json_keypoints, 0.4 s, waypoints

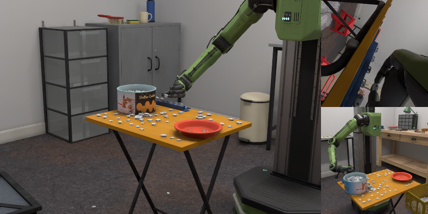R 395 -436 49, 99 -16 -7, 16 98 7, 8, tips 18 30 107, 18 63 108, 7 44 68, -10 41 61. Base. Camera 1705 800 444, -70 -67 -24, -70 72 1
{"arm": {"points": [276.4, -417.6, 57.0, 392.4, -450.1, 48.1, 396.9, -422.7, 50.1], "thumb": [17.8, 30.3, 106.7], "index": [17.7, 62.6, 108.1], "middle": [6.6, 43.7, 68.2], "ring": [-9.9, 40.9, 60.8]}, "base": [0.0, 0.0, 0.000]}

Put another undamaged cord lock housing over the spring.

{"arm": {"points": [276.4, -417.3, 52.7, 392.6, -448.5, 44.3, 396.6, -424.4, 45.9], "thumb": [17.7, 31.3, 105.7], "index": [18.1, 59.5, 107.0], "middle": [6.7, 43.7, 68.4], "ring": [-9.9, 41.9, 60.0]}}
